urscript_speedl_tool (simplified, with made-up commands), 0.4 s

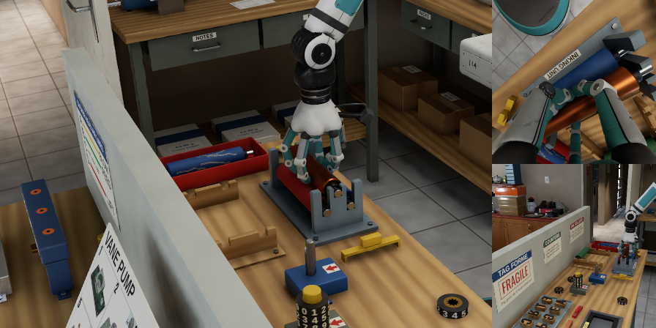R 85 757 1471, 0 100 -1, -94 0 -34, 52, tips 0 -12 142, 14 -11 143, 24 38 146, -24 39 146, -14 -11 143. Base. Camera 844, -4 45 89, 100 8 0

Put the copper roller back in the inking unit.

speedl(in_tool([0.000, 0.001, 0.001, 0.00, 0.00, 0.00]), a=5)
rq_move(153)
set_thumb([0.000, -0.032, 0.007])
set_index([0.020, -0.048, 0.013])
set_middle([0.031, 0.087, 0.025])
set_ring([-0.027, 0.086, 0.024])
set_little([-0.020, -0.053, 0.015])
set_base([0.000, 0.000, 0.000])
